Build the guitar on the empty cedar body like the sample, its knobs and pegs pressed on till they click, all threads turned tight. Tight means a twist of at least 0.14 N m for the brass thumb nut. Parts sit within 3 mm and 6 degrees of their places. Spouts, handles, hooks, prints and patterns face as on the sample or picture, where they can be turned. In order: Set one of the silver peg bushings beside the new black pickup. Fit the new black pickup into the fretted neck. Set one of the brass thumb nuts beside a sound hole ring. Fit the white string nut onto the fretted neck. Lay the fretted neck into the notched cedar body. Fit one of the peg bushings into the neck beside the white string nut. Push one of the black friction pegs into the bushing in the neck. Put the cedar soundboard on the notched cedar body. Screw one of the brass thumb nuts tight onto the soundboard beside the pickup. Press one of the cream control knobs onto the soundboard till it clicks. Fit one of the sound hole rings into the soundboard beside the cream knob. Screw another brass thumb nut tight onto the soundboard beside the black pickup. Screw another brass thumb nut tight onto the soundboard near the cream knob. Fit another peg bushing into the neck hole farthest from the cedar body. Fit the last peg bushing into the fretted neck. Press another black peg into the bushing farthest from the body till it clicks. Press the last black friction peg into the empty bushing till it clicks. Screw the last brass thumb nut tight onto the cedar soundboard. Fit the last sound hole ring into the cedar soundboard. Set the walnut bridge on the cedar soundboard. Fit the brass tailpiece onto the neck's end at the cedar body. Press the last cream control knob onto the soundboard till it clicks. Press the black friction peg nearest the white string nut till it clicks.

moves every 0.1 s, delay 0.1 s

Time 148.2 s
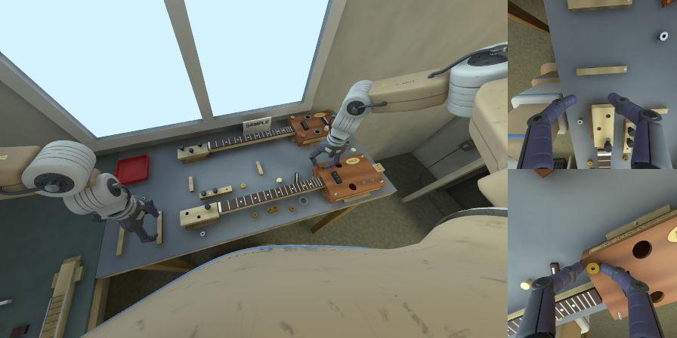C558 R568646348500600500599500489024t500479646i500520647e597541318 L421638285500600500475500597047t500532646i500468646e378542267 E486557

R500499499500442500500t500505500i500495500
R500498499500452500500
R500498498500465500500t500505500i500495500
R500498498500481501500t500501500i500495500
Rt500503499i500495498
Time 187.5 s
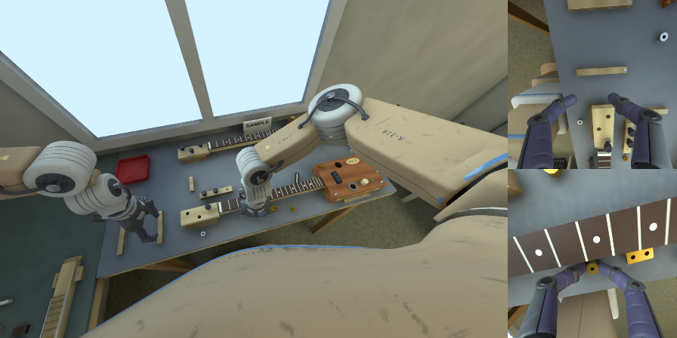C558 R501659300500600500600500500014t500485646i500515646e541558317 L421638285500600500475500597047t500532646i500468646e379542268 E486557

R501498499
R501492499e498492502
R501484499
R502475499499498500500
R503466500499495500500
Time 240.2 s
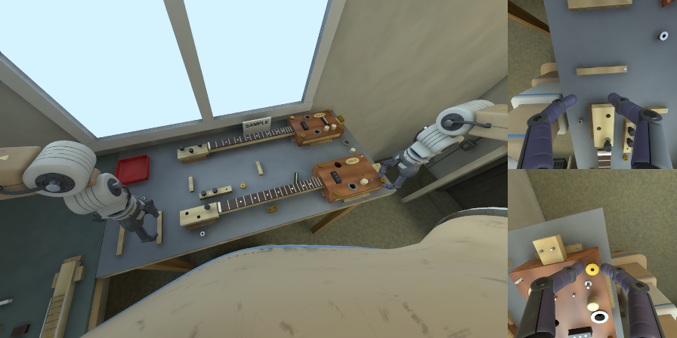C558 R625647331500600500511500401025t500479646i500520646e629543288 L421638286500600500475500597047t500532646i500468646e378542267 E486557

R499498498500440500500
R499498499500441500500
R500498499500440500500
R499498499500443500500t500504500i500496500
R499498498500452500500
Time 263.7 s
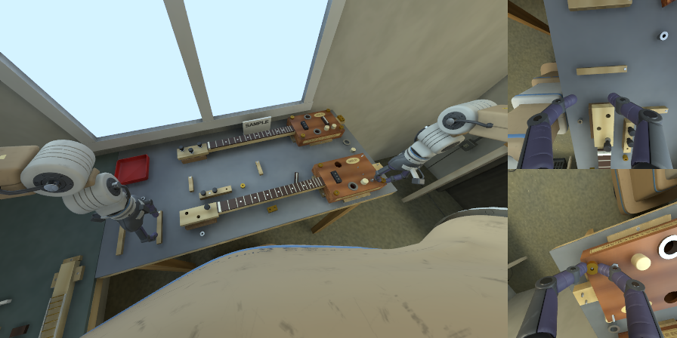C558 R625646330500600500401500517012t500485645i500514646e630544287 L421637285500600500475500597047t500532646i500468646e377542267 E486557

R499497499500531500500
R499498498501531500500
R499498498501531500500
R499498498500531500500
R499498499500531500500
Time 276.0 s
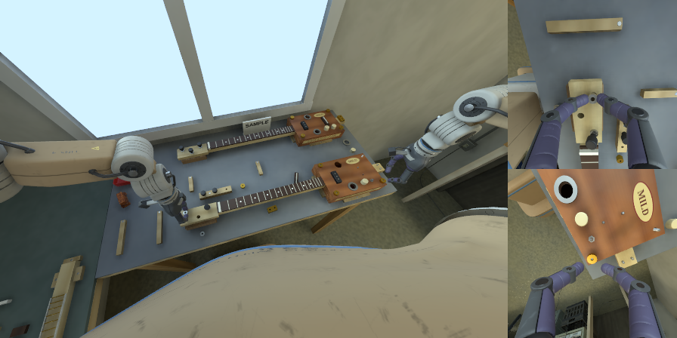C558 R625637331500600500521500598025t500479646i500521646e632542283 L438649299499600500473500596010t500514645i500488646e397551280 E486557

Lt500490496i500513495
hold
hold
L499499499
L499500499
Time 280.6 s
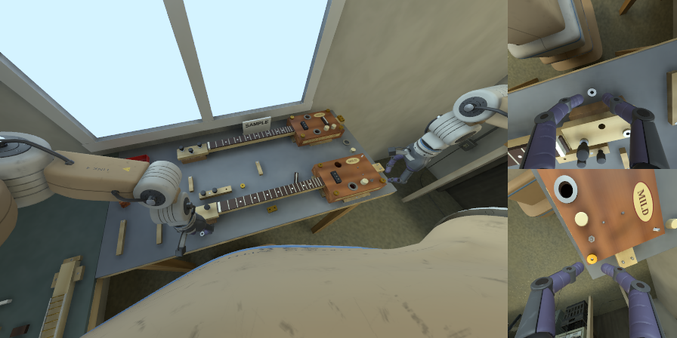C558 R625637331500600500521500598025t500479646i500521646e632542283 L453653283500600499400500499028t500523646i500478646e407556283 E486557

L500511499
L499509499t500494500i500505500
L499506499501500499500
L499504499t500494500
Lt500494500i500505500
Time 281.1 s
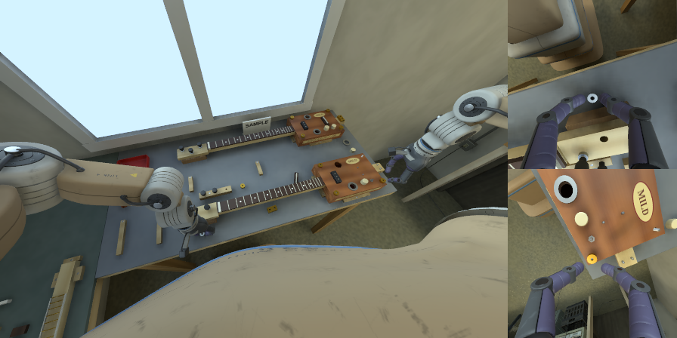C558 R625637331500600500521500598025t500479646i500521646e631542283 L453658283500600500400500499019t500518646i500482647e407560282 E486557

Lt500494500i500505500
Lt500494500i500505500
L500499499t500498499i500503499
Lt500494497i500509496
Lt500491495i500515493
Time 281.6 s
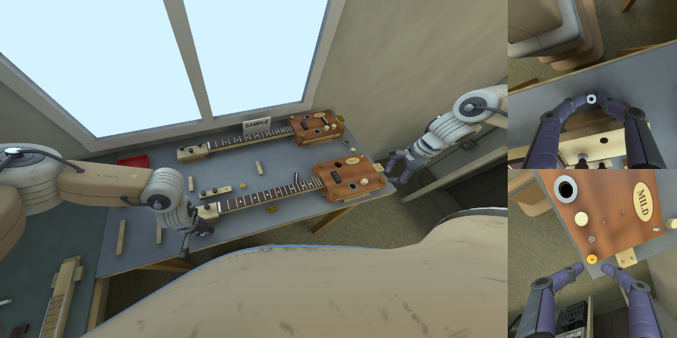C558 R625637331500600500521500598025t500479646i500521646e631542283 L453658283500600500400500499012t500513647i500485647e407560282 E486557

Lt500489495i500516493
Lt500489495
L499498498
L499492498
L499486499500501500500
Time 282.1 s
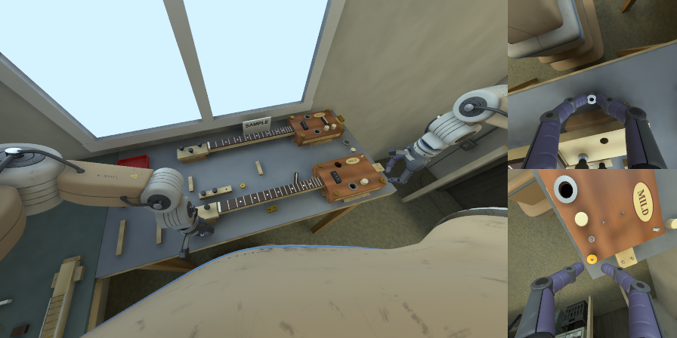C558 R625637331500600500521500598025t500479646i500521646e631542283 L453658283500600500400500499009t500512646i500486646e407560282 E486557

L499478501500508500500
L499471503500515500500
L497468507500520500500
L495469513500523500500
L493479519500522501500
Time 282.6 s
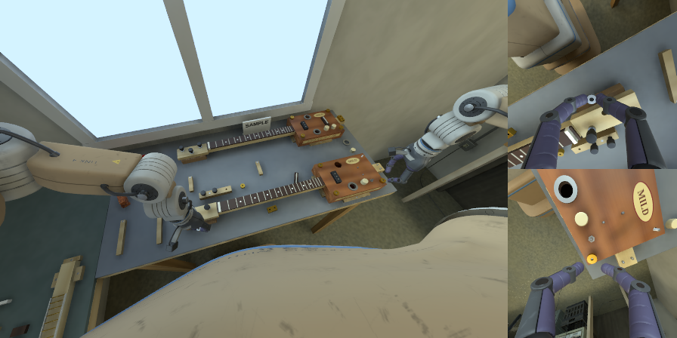C558 R625637331500600500521500598025t500479646i500521646e631542283 L452645286501600500403500523009t500512646i500486646e405551284 E486557

L493491521500519500500
L494498519500515500500
L495501514500510500500
L496501508500505500500
L498501503
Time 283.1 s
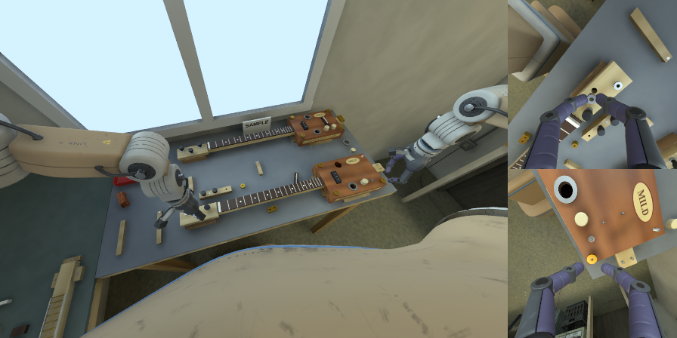C558 R625637331500600500521500598025t500479646i500521646e632542283 L449642295500600500413500549009t500512646i500486646e404545285 E486557

hold
L499500499
hold
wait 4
L499503499e505499502
L499506499e503501501
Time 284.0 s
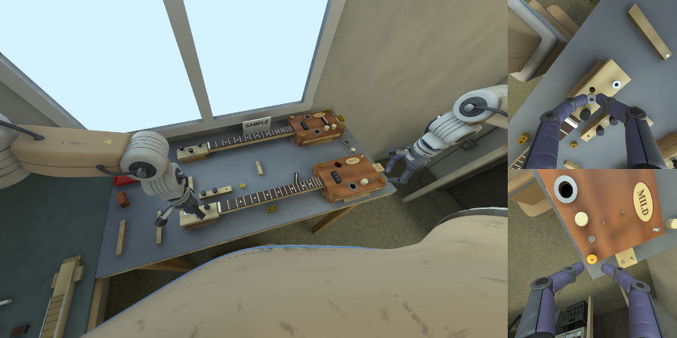C558 R625637331500600500521500598025t500479646i500521646e632542283 L449642296500600500413500549009t500512646i500486646e404545285 E486557

L499507499
L499507498
L499506498
L499505498
L499504499
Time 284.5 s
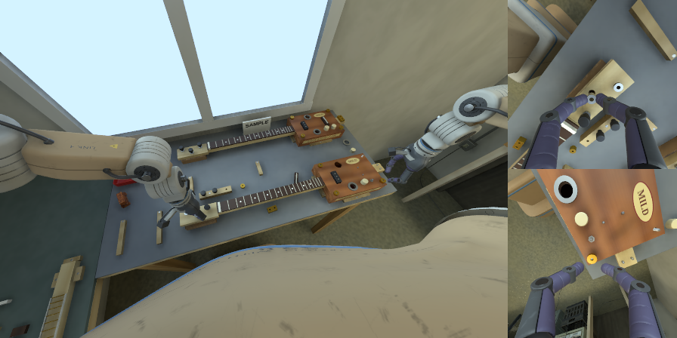C558 R625637331500600500521500598025t500479646i500521646e632542283 L449646296500600500413500549009t500512646i500486646e405547285 E486557

L499502499
hold
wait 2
L500499498
hold
L500500498
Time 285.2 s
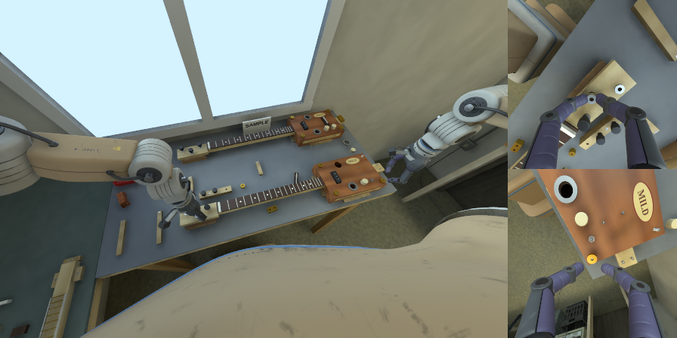C558 R625637331500600500521500598025t500479646i500521646e632542283 L449648296500600500413500549009t500512646i500486646e405548285 E486557

hold
L499501499
hold
L499500499
hold
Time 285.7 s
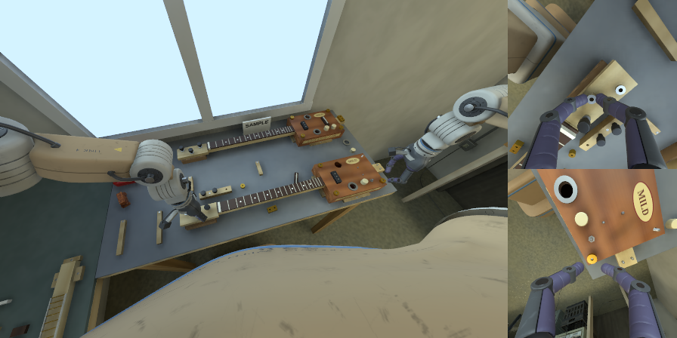C558 R625637331500600500521500598025t500479646i500521646e632542283 L449649296500600500413500549009t500512646i500486646e405549285 E486557

L499500498
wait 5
Lt500492497i500512495
Lt500497499i500504499
Lt500501500i500499500
Lt500503500i500497500
Lt500505500i500496500
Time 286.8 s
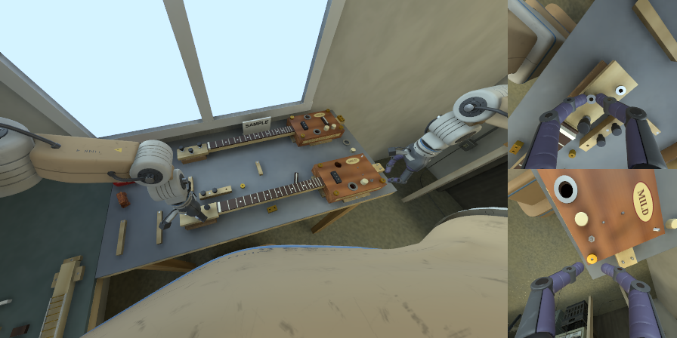C558 R625637331500600500521500598025t500479646i500521646e631542283 L449649296500600500413500549012t500513646i500484646e405549285 E486557

hold
Li500497500
Lt500503500
Li500498500
Li500499500
L500498499
hold
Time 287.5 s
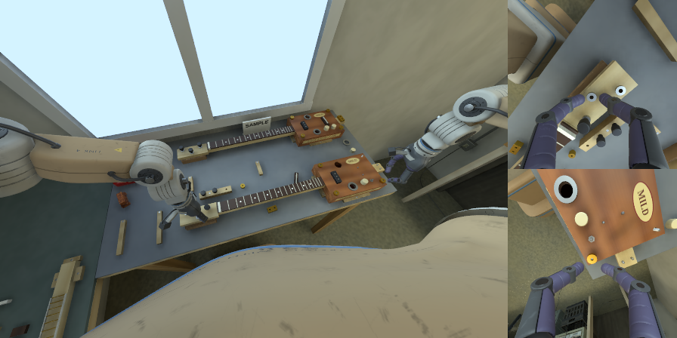C558 R625637331500600500521500598025t500479646i500521646e632542283 L449649296500600500413500549021t500519645i500481646e405549285 E486557

Lt500501500i500501500
hold
Li500500501
L499498499t500501501
L499493499
L500487501t500505501i500495500
L503481506t500504500
L506478514
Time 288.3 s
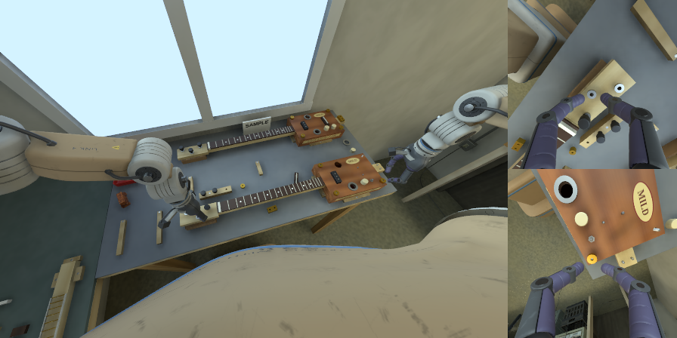C558 R625637331500600500521500598025t500479646i500521646e632542283 L449646296500600500413500549025t500521646i500480647e405547285 E486557

L510481525
L513487533
L514494535
L514499533
L512502528501501500500
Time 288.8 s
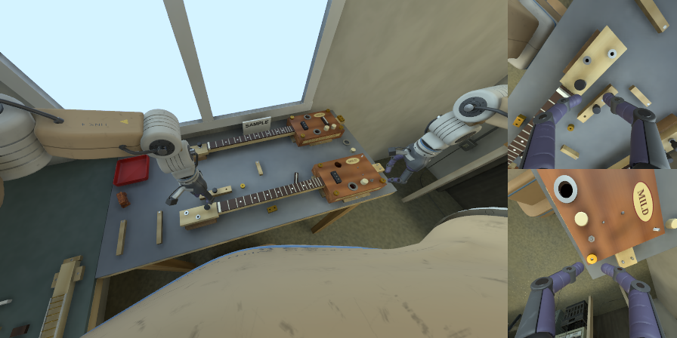C558 R625637331500600500521500598025t500479646i500521646e631542283 L455639312500600499413500549032t500524646i500476647e417542288 E486557

L509503523
L506505516
L504506510
L501506505
L500504501
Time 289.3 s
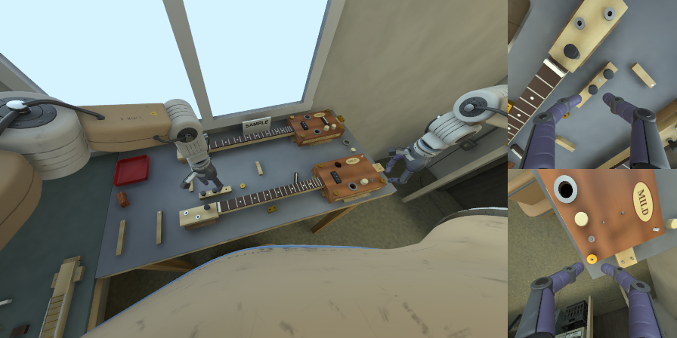C558 R625637330500600500521500598025t500479646i500521646e631542283 L459641322500600500413500550032t500524646i500476647e425544289 E486557

hold
hold
L499499498
hold
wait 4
L499505498
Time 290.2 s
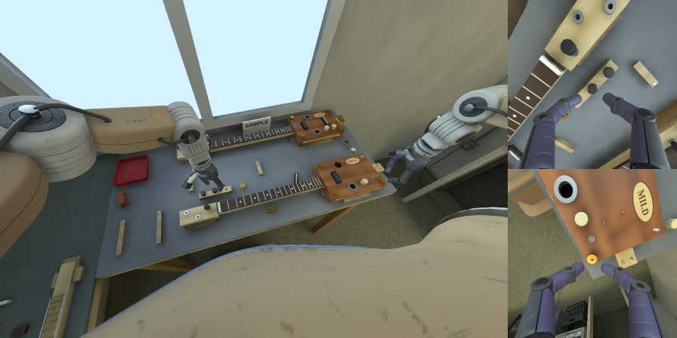C558 R625637330500600500521500598025t500479646i500521646e631542283 L460643323500600500413500550032t500524646i500476647e426546289 E486557

L499512498
L499515498
L500514499
L500513499
L499510498t500495500i500506500
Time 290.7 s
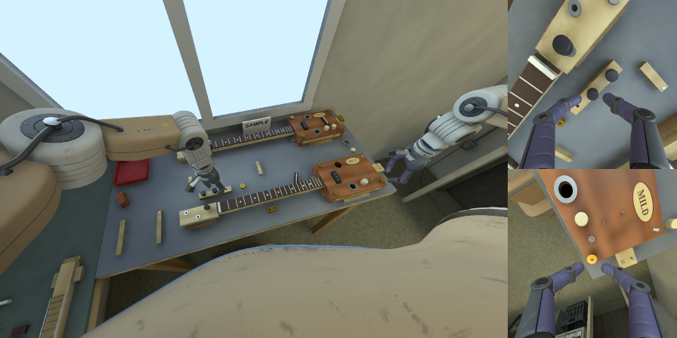C558 R625637330500600500521500598025t500479646i500521646e631542283 L460650323500600500413500550032t500524646i500476647e428550289 E486557

L499507498
L499504498t500495500
Lt500495500i500506500
Lt500495500i500506500
L499499499t500495500i500506500
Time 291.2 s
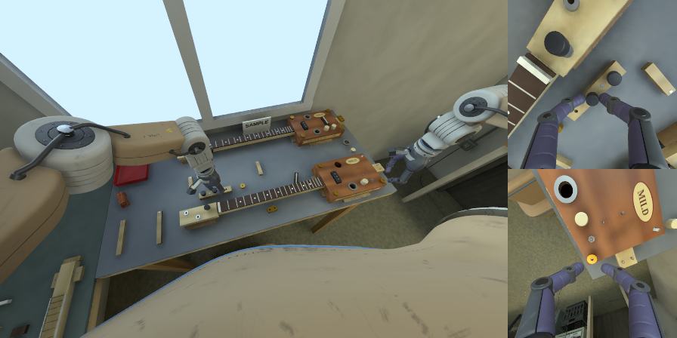C558 R625637330500600500521500598025t500479646i500521646e631542283 L460653323500600500413500550018t500517646i500483647e430553288 E486557

Lt500497499i500504498
L499499498t500493497i500511495
Lt500488495i500518492
Lt500487494i500520491
Lt500487494
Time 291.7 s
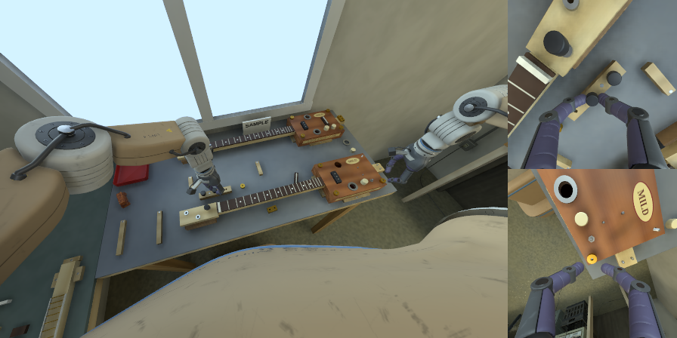C558 R625637330500600500521500598025t500479646i500521646e631542283 L460653323500600500413500550014t500516646i500485646e430553288 E486557

L499497498
L499492498
L499485498
L499477499
L498471497
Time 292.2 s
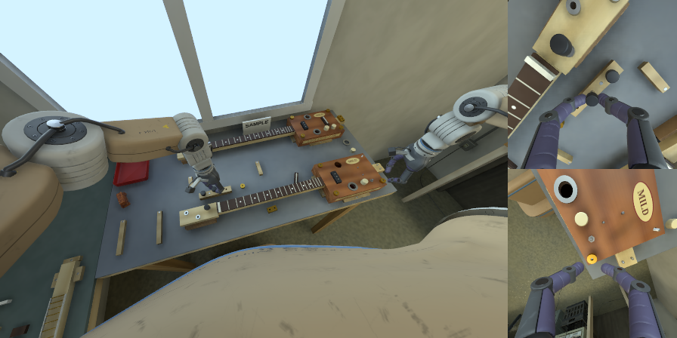C558 R625637330500600500521500598025t500479646i500521646e631542283 L460649323500600500413500550014t500515646i500485646e428551288 E486557

L493467491e484476502
L485469483e475474500
L476477473
L470489467
R499498498 L469496466
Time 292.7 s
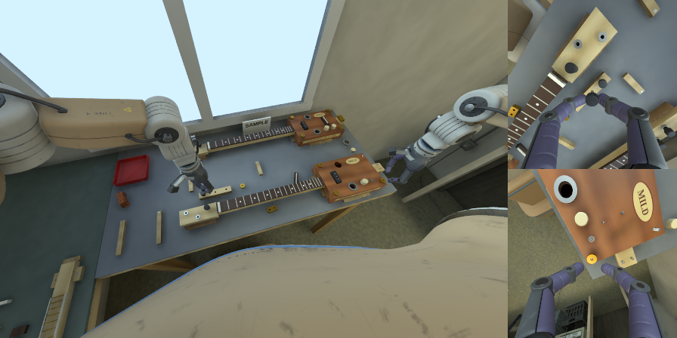C558 R625637330500600500521500598025t500479646i500521646e631542283 L452635315500600501413500550014t500515646i500485646e415539288 E486557

L472499470
L476500474
L481501478
L486503484
L489504488
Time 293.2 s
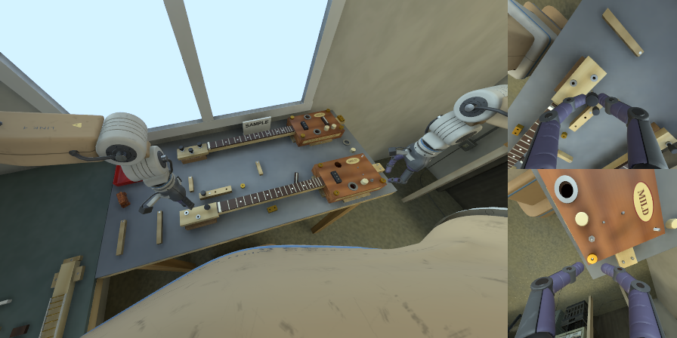C558 R626637330500600500521500598025t500479646i500521646e632542283 L440636302500600501413500550014t500515646i500485646e398538283 E486557

L493503492
L497503496
hold
hold
hold
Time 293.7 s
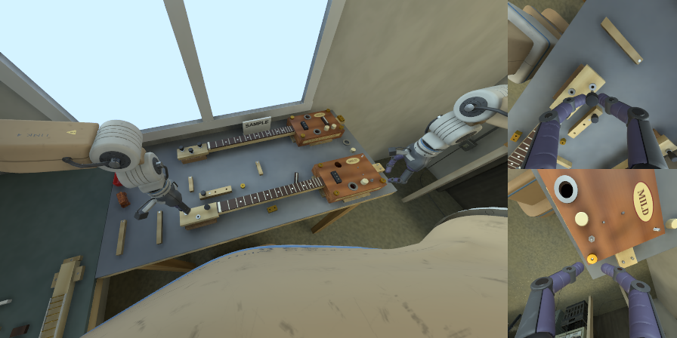C558 R625637330500600500521500598025t500479646i500521646e632542283 L438637299500600500413500550014t500515646i500485646e396540281 E486557

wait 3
L499505499
L498510499
L498512499
L499511498
L500509499
